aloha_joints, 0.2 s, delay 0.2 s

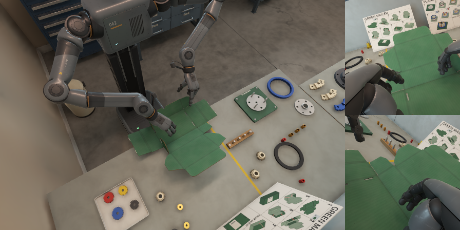R joints 53 56 -80 111 34 -42 64, 550 -52 938, -6 13 -99, 91 43 0, 65, tips 17 6 124, 27 87 125, 6 88 125, -16 87 121. L joints 65 82 -103 135 7 -43 123, 481 118 1002, 6 -37 -93, -100 -7 -3, 68, tips 17 11 122, 29 -104 124, 6 -44 75, -13 -40 67. Torso joints 762. Base. Camera 929 -283 1892, -39 27 -88, 55 83 2
[1.143, 1.423, -1.789, 2.357, 0.113, -0.750, 2.149, 0.71, 0.017, 0.011, 0.122, 0.029, -0.104, 0.124, 0.006, -0.044, 0.075, -0.013, -0.040, 0.067, 0.920, 0.980, -1.395, 1.940, 0.602, -0.734, 1.120, 0.67, 0.017, 0.006, 0.124, 0.027, 0.087, 0.125, 0.006, 0.088, 0.125, -0.016, 0.087, 0.121, 0.762, 0.000, 0.000, 0.000]

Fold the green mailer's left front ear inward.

[1.067, 1.474, -1.746, 2.421, 0.140, -0.821, 2.339, 0.71, 0.017, 0.012, 0.122, 0.029, -0.105, 0.124, 0.006, -0.044, 0.075, -0.013, -0.040, 0.067, 0.862, 0.895, -1.415, 1.828, 0.521, -0.693, 1.113, 0.64, 0.017, 0.007, 0.124, 0.027, 0.086, 0.125, 0.006, 0.086, 0.125, -0.017, 0.087, 0.121, 0.762, 0.000, 0.000, 0.000]
